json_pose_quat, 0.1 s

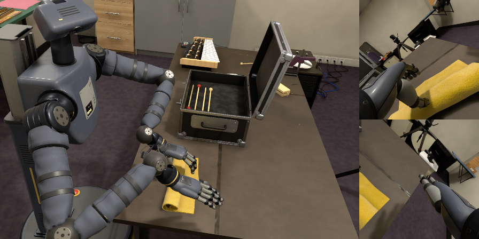R 515 -235 762, 8 1 -100, 99 10 8, 29, tips 55 104 74, 27 143 97, 5 153 102, -18 145 97, -40 123 85. L 483 -4 682, 34 -3 -94, -94 9 -34, 70, tips 15 -4 124, 21 -89 125, 4 -89 125, -12 -89 122, -28 -92 108. Base. Camera 477 -980 1608, -2 82 -57, 100 7 6
{"right": {"position": [0.515, -0.235, 0.762], "rotation": [0.028, 0.669, 0.742, 0.031], "gripper": 0.029, "thumb": [0.055, 0.104, 0.074], "index": [0.027, 0.143, 0.097], "middle": [0.005, 0.153, 0.102], "ring": [-0.018, 0.145, 0.097], "little": [-0.040, 0.123, 0.085]}, "left": {"position": [0.483, -0.004, 0.682], "rotation": [0.116, -0.662, 0.730, -0.127], "gripper": 0.070, "thumb": [0.015, -0.004, 0.124], "index": [0.021, -0.089, 0.125], "middle": [0.004, -0.089, 0.125], "ring": [-0.012, -0.089, 0.122], "little": [-0.028, -0.092, 0.108]}, "base": [0.000, 0.000, 0.000]}

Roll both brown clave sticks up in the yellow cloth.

{"right": {"position": [0.496, -0.212, 0.752], "rotation": [0.025, 0.666, 0.745, 0.028], "thumb": [0.056, 0.104, 0.075], "middle": [0.004, 0.153, 0.103]}, "left": {"position": [0.476, 0.003, 0.696], "rotation": [0.110, -0.659, 0.734, -0.120], "little": [-0.028, -0.092, 0.109]}}
